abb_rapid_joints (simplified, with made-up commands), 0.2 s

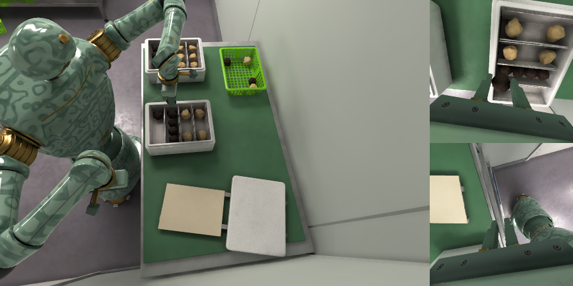R joints 121 51 -82 122 -115 127 88, 427 -206 159, 0 0 -100, -87 -50 -1, 14. L joints 140 46 -105 122 150 -106 128, 424 184 153, 1 1 -100, 39 -92 0, 39. Torso joints 204. Base. Camera 720 -266 921, -8 41 -91, 92 38 9
T_ROB_R: MoveAbsJ [121.3,51.1,-82.1,121.5,-115.2,127.1,88.1], v10, fine, tool0;
T_ROB_R: g_MoveTo 14.0;
T_ROB_L: MoveAbsJ [140.2,46.4,-105.1,121.9,149.5,-106.1,128.2], v10, fine, tool0;
T_ROB_L: g_MoveTo 38.8;
Set_torso [204.3];
Set_base [0.0,0.0,0.0];

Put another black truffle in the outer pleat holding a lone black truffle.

T_ROB_L: MoveAbsJ [140.9,38.1,-104.7,122.9,148.7,-98.6,138.3], v300, fine, tool0;
T_ROB_L: g_MoveTo 38.0;
Set_base [-0.1,0.1,0.0];
